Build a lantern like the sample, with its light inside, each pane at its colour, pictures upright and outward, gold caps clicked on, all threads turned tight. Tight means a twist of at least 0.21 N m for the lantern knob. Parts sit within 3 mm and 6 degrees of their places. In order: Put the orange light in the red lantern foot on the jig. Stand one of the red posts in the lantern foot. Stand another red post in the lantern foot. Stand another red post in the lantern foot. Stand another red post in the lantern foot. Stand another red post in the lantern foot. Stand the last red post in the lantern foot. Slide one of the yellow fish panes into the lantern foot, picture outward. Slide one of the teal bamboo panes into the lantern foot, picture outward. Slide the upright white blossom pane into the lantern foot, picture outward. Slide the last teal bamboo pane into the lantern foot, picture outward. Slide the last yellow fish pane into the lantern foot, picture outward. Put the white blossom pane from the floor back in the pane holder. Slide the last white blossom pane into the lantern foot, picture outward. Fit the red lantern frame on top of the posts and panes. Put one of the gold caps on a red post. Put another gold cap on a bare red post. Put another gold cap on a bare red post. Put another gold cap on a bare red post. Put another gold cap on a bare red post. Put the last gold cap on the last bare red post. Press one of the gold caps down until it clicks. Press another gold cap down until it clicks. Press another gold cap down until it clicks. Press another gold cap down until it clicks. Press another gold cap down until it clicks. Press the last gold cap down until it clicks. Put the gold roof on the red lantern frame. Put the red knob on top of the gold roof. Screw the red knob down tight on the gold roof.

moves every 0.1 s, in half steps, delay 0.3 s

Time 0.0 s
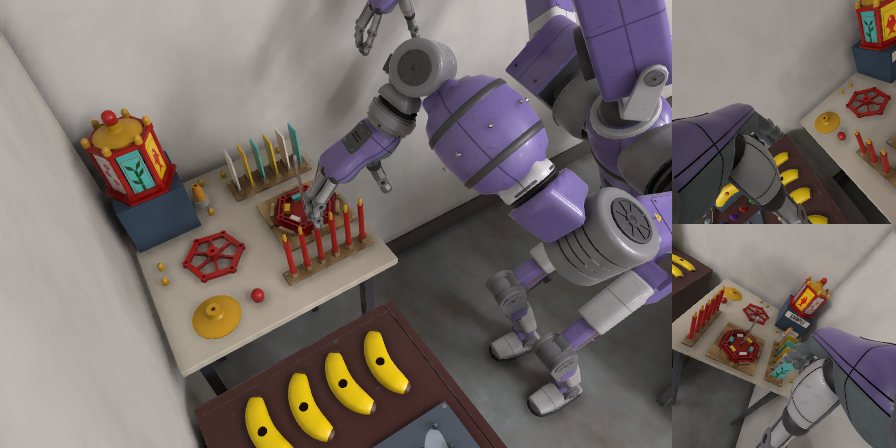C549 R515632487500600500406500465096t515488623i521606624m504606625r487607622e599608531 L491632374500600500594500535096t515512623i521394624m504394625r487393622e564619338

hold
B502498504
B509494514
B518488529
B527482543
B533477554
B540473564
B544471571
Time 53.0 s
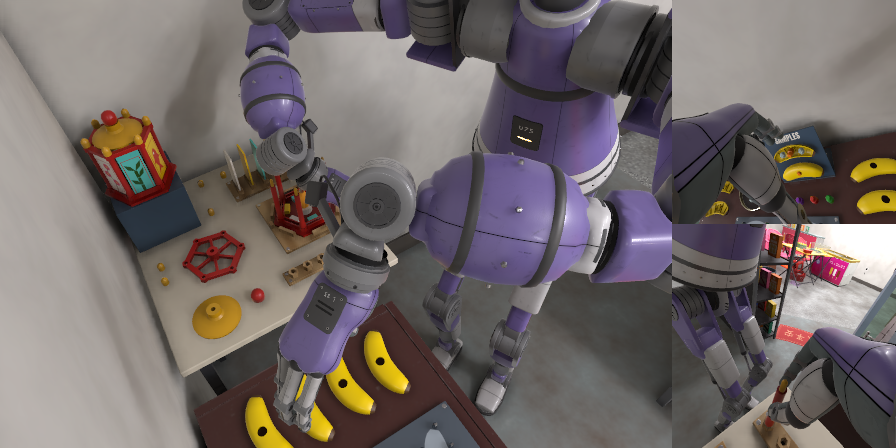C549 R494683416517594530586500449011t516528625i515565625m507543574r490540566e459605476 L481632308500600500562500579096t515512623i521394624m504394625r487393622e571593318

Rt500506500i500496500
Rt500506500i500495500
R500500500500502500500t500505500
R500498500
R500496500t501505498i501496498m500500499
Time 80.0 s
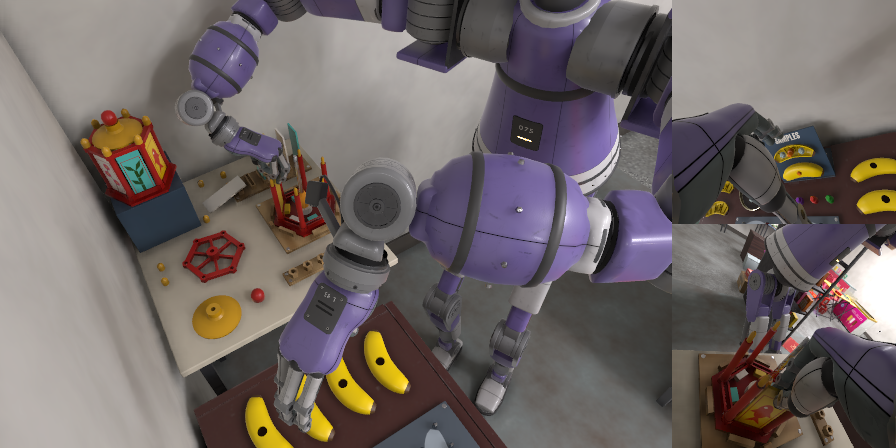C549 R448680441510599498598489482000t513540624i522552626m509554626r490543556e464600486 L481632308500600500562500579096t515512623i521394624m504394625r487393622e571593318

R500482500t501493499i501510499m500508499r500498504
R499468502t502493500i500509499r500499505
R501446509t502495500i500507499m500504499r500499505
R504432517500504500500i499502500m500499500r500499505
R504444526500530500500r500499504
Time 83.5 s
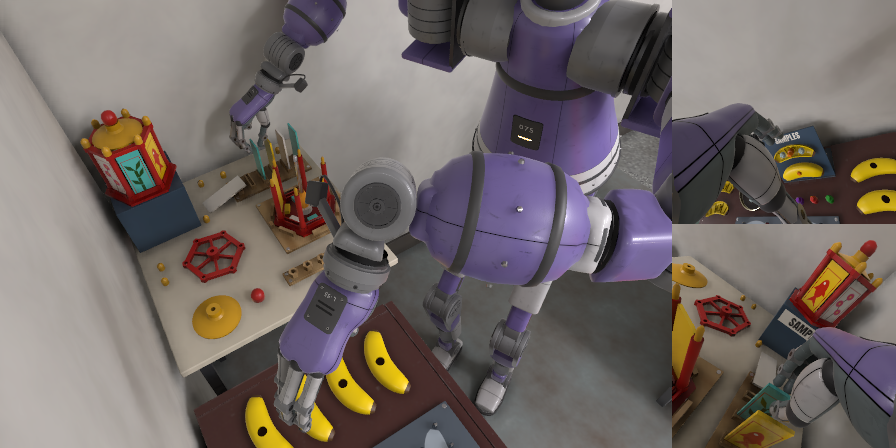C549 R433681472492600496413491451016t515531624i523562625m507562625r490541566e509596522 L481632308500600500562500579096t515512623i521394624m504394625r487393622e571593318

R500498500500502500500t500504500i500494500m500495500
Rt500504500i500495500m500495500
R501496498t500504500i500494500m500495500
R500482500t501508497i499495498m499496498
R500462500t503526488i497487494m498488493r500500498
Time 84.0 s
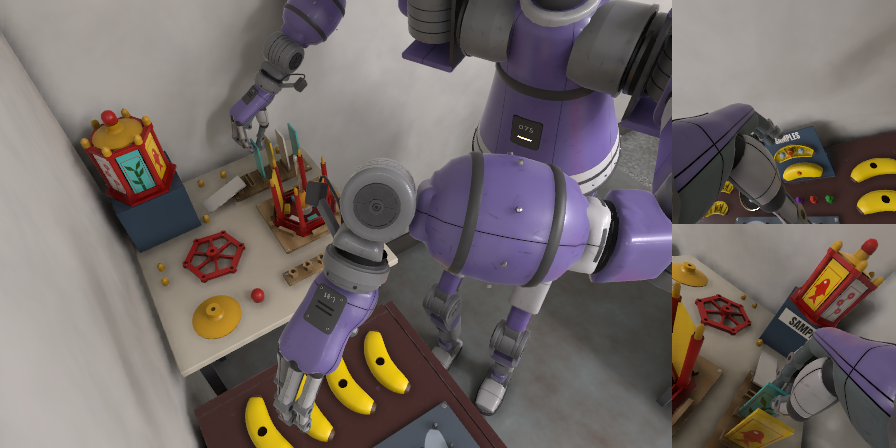C549 R433682473493600496413492451003t515537624i524555626m507555626r490541566e509595522 L481632308500600500562500579096t515512623i521394624m504394625r487393622e571593318

R501442492t506541475i495480489m498481487r500500497e511462500
R502432484500496500500t507544471i494478487m499479486e510456498
R502450479498484499500i494477487m499478486r500500497e489442489
R502474479500472500500i494476487r500500497e476448486
R500488480500466500500e483488493
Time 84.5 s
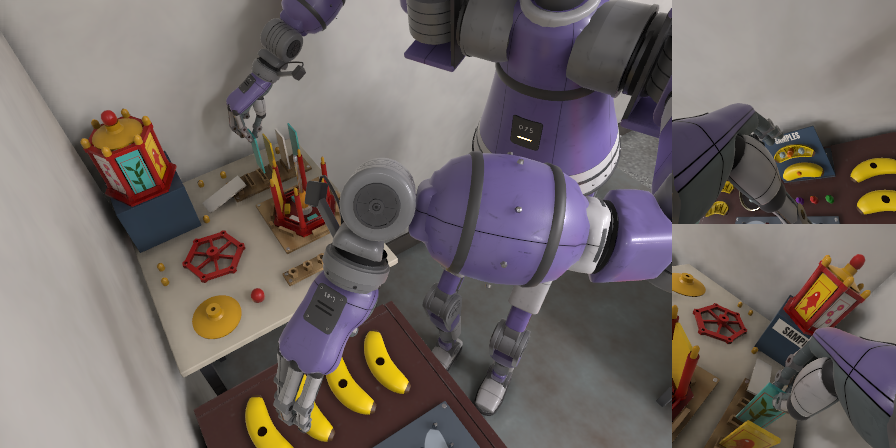C549 R434672471493600496413492451000t515540623i523553625m505553625r490541564e510590522 L481633308500600500562500579096t515512623i521394624m504394625r487393622e571593318

R500490480499462502500t507542473m498478485r500500497e500536504
R504492469497448501500
R508496460497434501500
R514498456497426501500r500501498
R521498459497426501500
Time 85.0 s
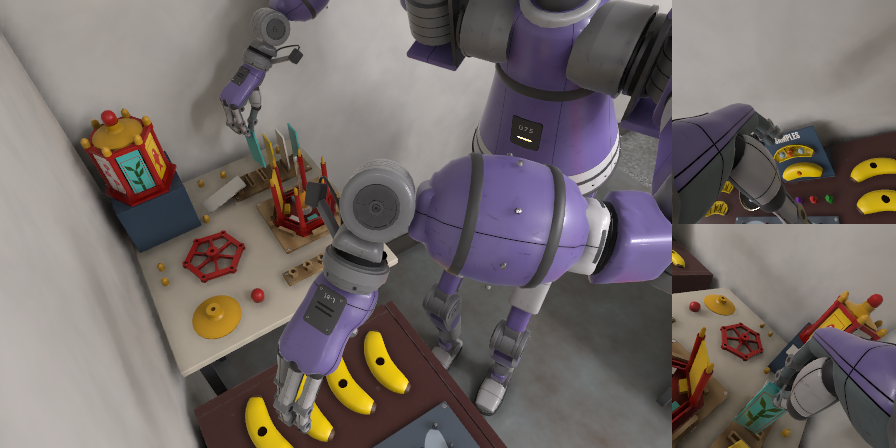C549 R434666466494600494431491428000t515541623i524553625m506553625r490541559e508584521 L481633308500600500562500579096t515512623i521394624m504394625r487393622e571593318

R533500468498424499500
R540500482498424499500r500501498
R544502493498426499500
R544506499498428499500
R545516501498430499500
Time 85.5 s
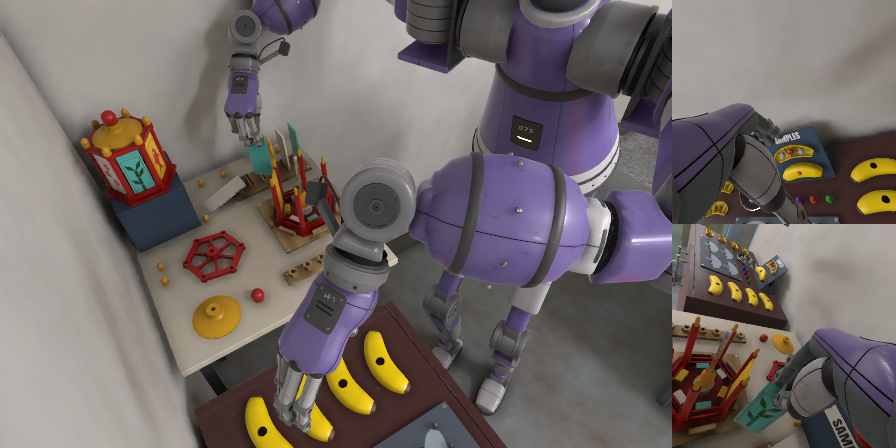C549 R440665455500599489492489401000t515541623i524553625m506553625r490542557e502601519 L481632308500600500562500579096t515512623i521394624m504394625r487393622e571593318

R540528502499442497500
R530542502501464498500
R519550501
R508534501
hold
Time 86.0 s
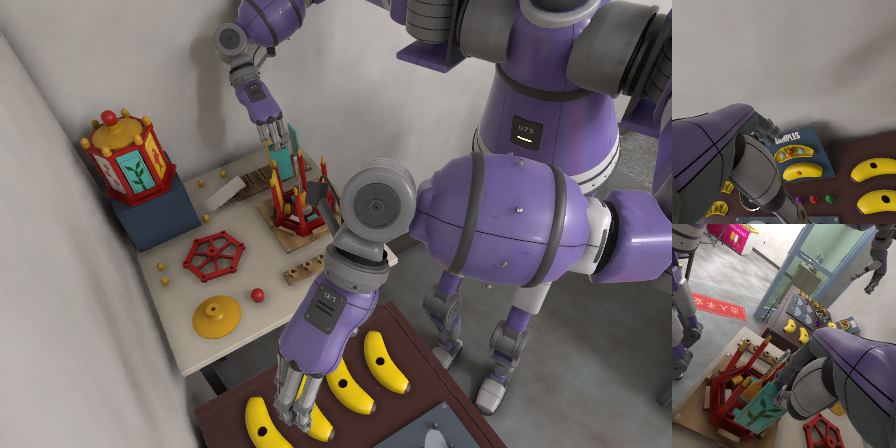C549 R452669455507599489549487414000t515541623i524553625m506553625r490543556e493603515 L481632308500600500562500579096t515512623i521394624m504394625r487393622e571593318

hold
hold
R506502492500502500500
R510502482500504500500
R510504482
R506506490
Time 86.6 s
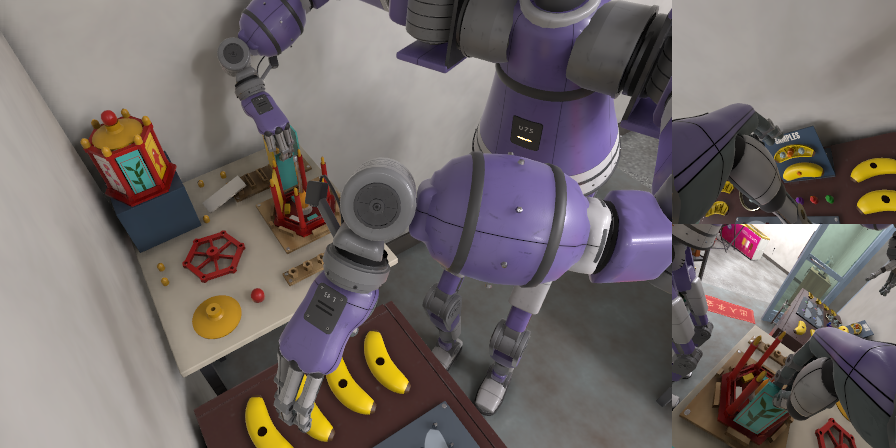C549 R453675455508599489551487415000t515541623i524553625m506553625r490543556e491604514 L481632308500600500562500579096t515512623i521394624m504394625r487393622e571593318

R504510495i493475486r500501500e504508502
R500516500
R497520501498502499500
R497520503
R499512502498500499500
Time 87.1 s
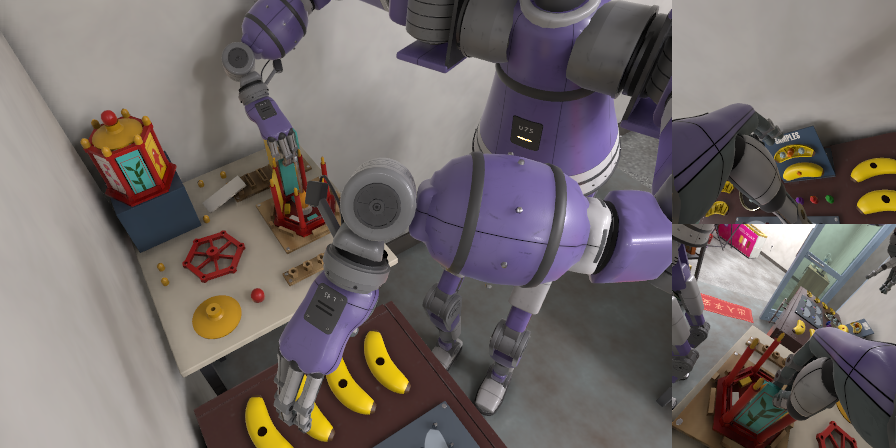C549 R455677452507599489550487414000t515541623i524553625m506553625r490543555e492604514 L481632308500600500562500579096t515512623i521394624m504394625r487393622e571593318

hold
R500502500
hold
hold
Rt505538478i494477487m498480486
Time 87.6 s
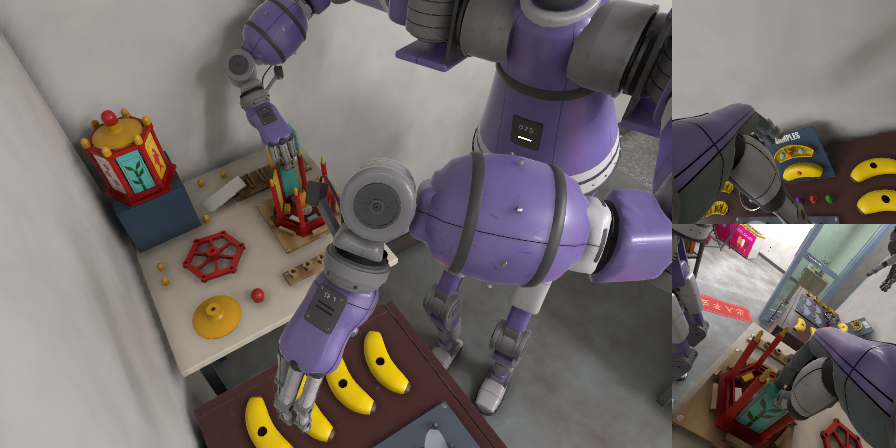C549 R455680452508599488549486414000t515541623i524553625m506553625r490543555e491605513 L481632308500600500562500579096t515512623i521394624m504394625r487393622e571593318

R500502500500498500500t502519492i497489495m499490495
Rt500499500i500501500m499500500
Rm500501500
R500498500t500499500i500502500m501502500
R500490500500502500500t500499500i500502500m500502500
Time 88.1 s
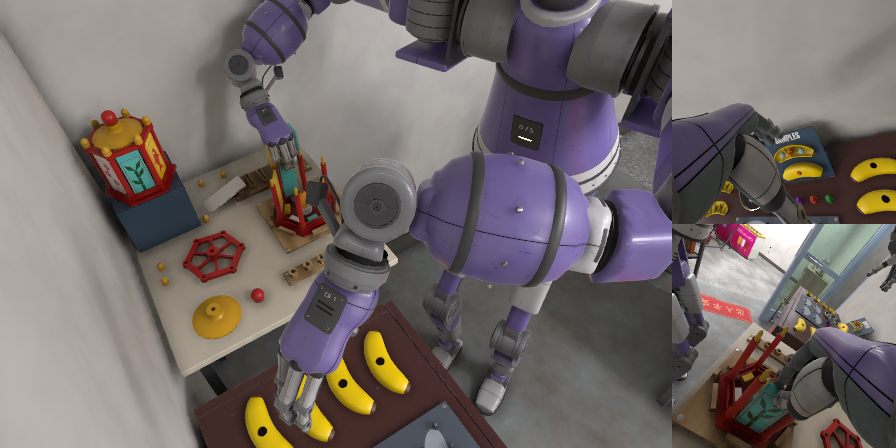C549 R455680452508599488550486414000t515540623i524553625m506553625r490543555e490605513 L481632308500600500562500579096t515512623i521394624m504394625r487393622e571593318

R500474500t500497500i500503500m500503500
R500458500t500493500i500507500m500507500r500498504
R500446500i500506500m501506500r500497506
R500442500t500497501i500504500r500498507
R500440500r500499506
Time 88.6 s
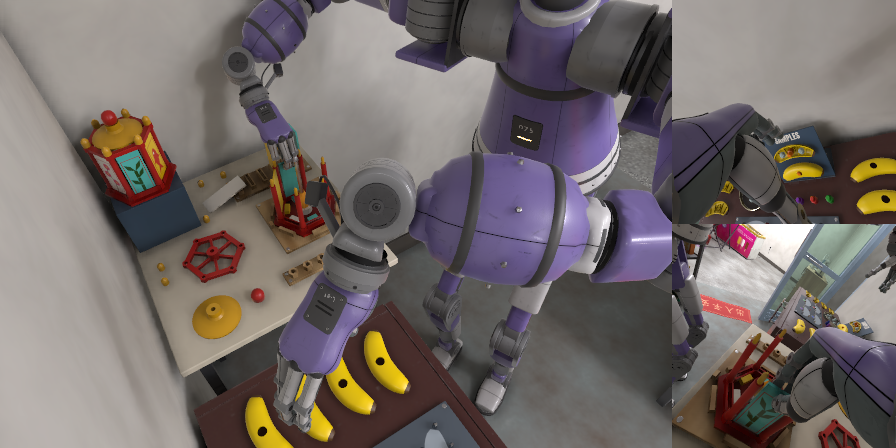C549 R455678452508599488549486414004t515537624i524557626m506556625r490543555e491605514 L481632308500600500562500579096t515512623i521394624m504394625r487393622e571593318

R500444500r500500504
R500466500r500500503
hold
R500500500
R500500500
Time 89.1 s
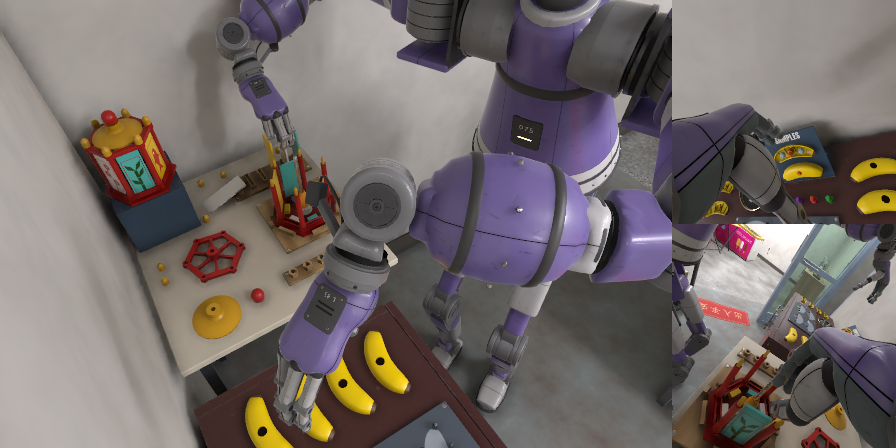C549 R455662452508599488549486414015t515532625i524562626m507562626r490540564e495602516 L481632308500600500562500579096t515512623i521394624m504394625r487393622e571593318

B499501499
B492505493
B479512483
B466519473
B458525466
B456527464
